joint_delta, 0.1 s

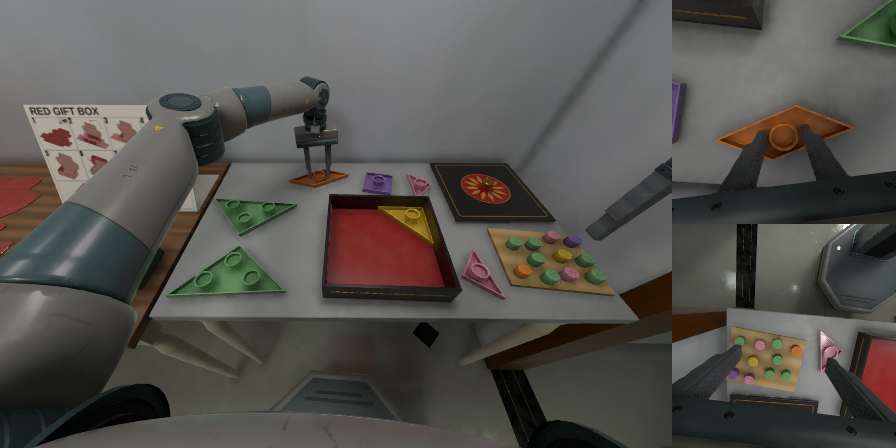R joints 158 80 -132 122 -68 106 -139, 392 -473 1010, 0 0 -100, 0 100 0, 128. L joints 93 11 -102 50 -80 83 -126, 786 110 809, 0 0 -100, -28 96 0, 53. Torso joints 568. Base. Camera 133 3 1290, 66 5 -75, 7 -100 0

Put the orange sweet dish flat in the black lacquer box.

L500499500499500500499500 B500500500
